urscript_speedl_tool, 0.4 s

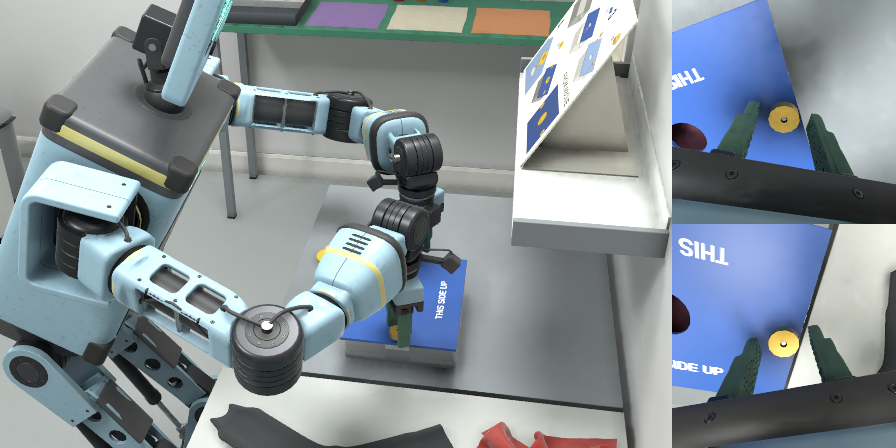R 81 948 1167, 0 100 0, 25 0 -97, 50. L 126 948 1395, 0 100 0, 66 0 75, 50. Base. Camera 1041, -1 53 85, 100 2 0

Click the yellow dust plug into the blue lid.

speedl(in_tool([-0.009, 0.005, -0.068, 0.00, 0.00, 0.00]), a=5) # right
rq_move(140) # right
speedl(in_tool([0.014, -0.002, -0.062, 0.00, 0.00, 0.00]), a=5) # left
rq_move(139) # left
set_base([0.000, 0.000, 0.000])
